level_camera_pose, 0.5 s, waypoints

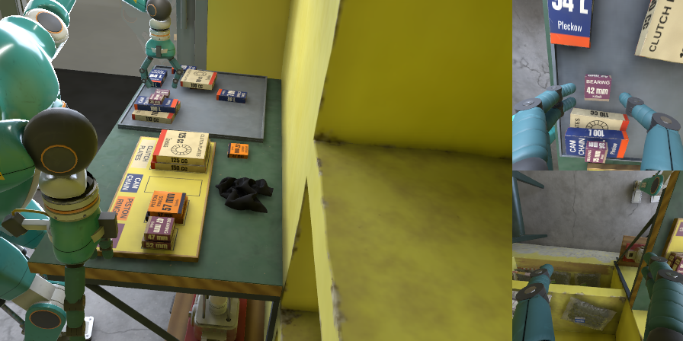R -183 489 391, 0 100 -1, -11 1 99, 126, tips 0 -75 146, 12 74 147, -12 74 147. L -252 597 1310, 0 100 -1, 100 0 2, 62, tips 0 40 145, 12 -39 146, -12 -40 146. Base. Camera 654, 5 57 82, 100 -9 0
R454622348500600499489501599126t500500500i500500500m500500500 L437649578500600499600500502062t500500500i500500500m500500500 B500500500

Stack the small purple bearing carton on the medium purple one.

L437657577500600499600500501060t500498501i500501500m500502500
